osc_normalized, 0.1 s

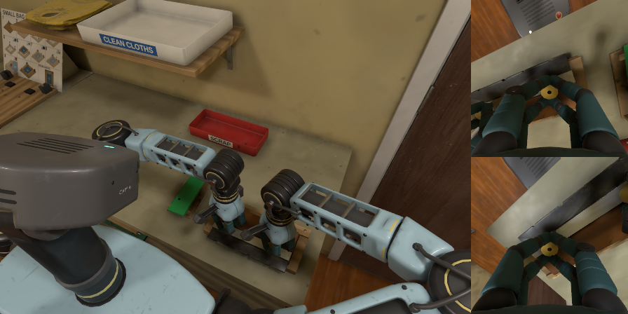R 335 -182 864, 0 1 -100, 64 77 0, 0, tips 19 -4 130, 19 6 132, -19 4 130, -19 -6 131. L 342 -52 864, 0 0 -100, 44 90 0, 0, tips 19 6 131, 19 -5 131, -19 -6 131, -19 4 131. Base. Camera -8 -245 1538, 63 29 -72, 40 -91 -2

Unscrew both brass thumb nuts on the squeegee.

[0.000, 0.000, 0.000, 0.000, 0.000, 0.000, 1.00, 0.001, -0.014, 0.012, 0.000, 0.023, 0.018, 0.000, 0.020, 0.017, 0.000, -0.022, 0.020, 0.000, 0.000, 0.000, 0.000, 0.000, 0.000, 1.00, 0.000, 0.000, 0.000, 0.000, 0.000, 0.000, 0.000, 0.000, 0.000, 0.000, 0.000, 0.000, 0.000, 0.000, 0.000]
